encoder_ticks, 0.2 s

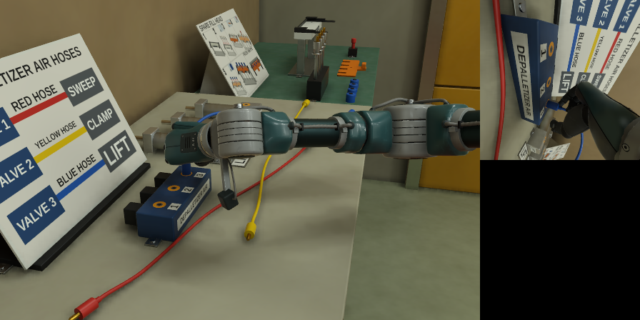R joints 60 48 -56 84 6 -80 6, 672 -427 935, 3 -85 -52, 100 4 -1, 19, tips 15 23 125, 14 72 126, 7 44 74, -10 40 66, -21 39 60. Torso joints 622. Base. Camera 484 446 1332, 10 -91 -41, -99 -10 -1
2730,2595,1415,3007,2121,1136,2112,19,15,23,125,14,72,126,7,44,74,-10,40,66,-21,39,60,622,0,0,2048

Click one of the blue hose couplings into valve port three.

2746,2582,1409,3003,2133,1114,2098,14,15,24,125,17,61,124,6,44,73,-10,41,66,-22,39,59,622,0,0,2048
